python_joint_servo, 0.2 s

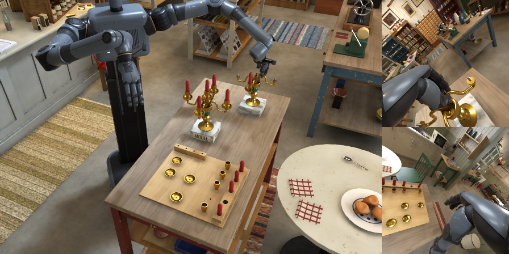R joints 79 44 -47 90 -123 92 -127, 607 -26 424, 0 0 -100, 100 0 0, 96, tips 17 -13 122, 29 106 123, 6 107 125, -18 107 121. L joints 89 100 -120 67 -97 85 -63, 360 705 245, -6 3 -100, 70 -71 -6, 4, tips 17 -36 123, 24 -56 124, 6 -56 124, -14 -43 57. Torso joints 794. Base. Camera 1788 -176 1205, -74 24 -63, 31 95 0
right.servo_j([1.373, 0.776, -0.813, 1.564, -2.153, 1.601, -2.225])
right.gripper.move(0.096)
right.move_thumb(0.017, -0.013, 0.122)
right.move_index(0.029, 0.106, 0.123)
right.move_middle(0.006, 0.107, 0.125)
right.move_ring(-0.018, 0.107, 0.121)
left.servo_j([1.546, 1.754, -2.103, 1.177, -1.699, 1.475, -1.103])
left.gripper.move(0.004)
left.move_thumb(0.017, -0.036, 0.123)
left.move_index(0.024, -0.056, 0.124)
left.move_middle(0.006, -0.056, 0.124)
left.move_ring(-0.014, -0.043, 0.057)
torso.move(0.794)
base.move(0.000, 0.000, 0.000)

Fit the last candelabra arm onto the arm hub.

right.servo_j([1.372, 0.777, -0.813, 1.565, -2.153, 1.602, -2.225])
left.servo_j([1.544, 1.755, -2.101, 1.181, -1.697, 1.464, -1.105])
left.gripper.move(0.000)
left.move_thumb(0.019, -0.053, 0.117)
left.move_index(0.023, -0.045, 0.120)
left.move_middle(0.006, -0.049, 0.121)
left.move_ring(-0.013, -0.043, 0.057)
